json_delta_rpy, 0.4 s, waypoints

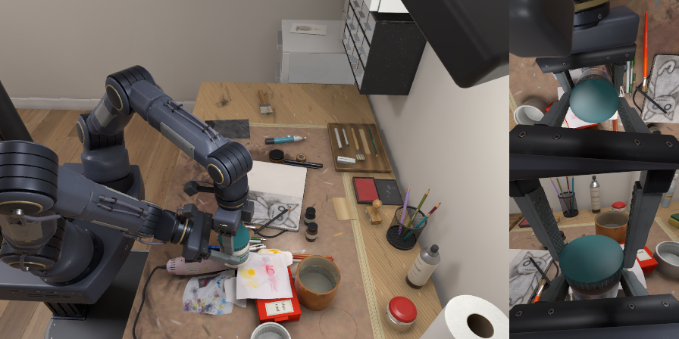R 499 -149 113, 90 2 -44, 2 -100 0, 68. L 499 -149 159, 0 -1 -100, 21 98 -1, 71. Camera 568 -639 830, -3 73 -68, 100 4 0

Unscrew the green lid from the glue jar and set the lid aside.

{"right": {"position": {"x": 0.2, "y": -1.3, "z": 0.4}, "rotation": {"roll": 0.1, "pitch": 0.1, "yaw": 0.4}, "grip": 0.54}, "left": {"position": {"x": -1.2, "y": 0.4, "z": 0.4}, "rotation": {"roll": 0.4, "pitch": 0.1, "yaw": 48.6}, "grip": 0.56}}
